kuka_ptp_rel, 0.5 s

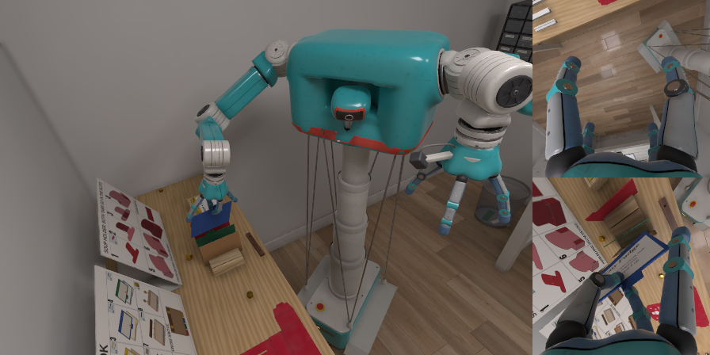R joints 49 37 -47 93 47 -106 -25, 494 -250 248, 11 -24 -97, 27 94 -20, 0, tips 0 -4 122, 84 0 118, 0 5 122, -80 0 120. L joints 67 74 -43 110 -80 107 -38, 410 336 472, 0 0 -100, 0 -100 0, 126, tips 0 73 123, 73 0 123, 0 -73 123, -73 0 123. Torso joints 663. Base. Camera 901 337 851, -61 -53 -59, -59 80 -11

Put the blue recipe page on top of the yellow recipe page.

R: PTP_REL {A1 -5.47, A2 14.77, A3 -15.17, A4 23.79, A5 -17.40, A6 -2.50, A7 -5.52}
R: SET_ring({ring_x 3.2, ring_y 0.0, ring_z 1.9})
L: PTP_REL {A1 -0.05, A2 0.05, A3 0.01, A4 -0.01, A5 0.00, A6 -0.03, A7 -0.06}
